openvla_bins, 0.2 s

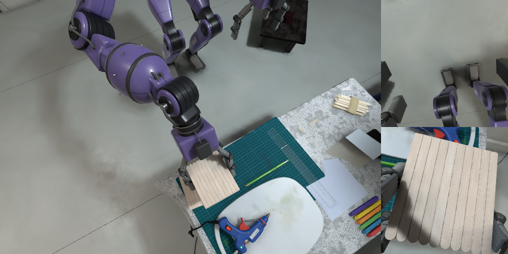R 52 136 497, 31 81 49, -89 44 -15, 100. L 203 -323 589, 1 34 94, -88 44 -15, 128. Camera 638, -1 -34 -94

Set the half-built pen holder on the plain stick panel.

111 139 130 129 134 142 189 128 128 128 128 128 128 255
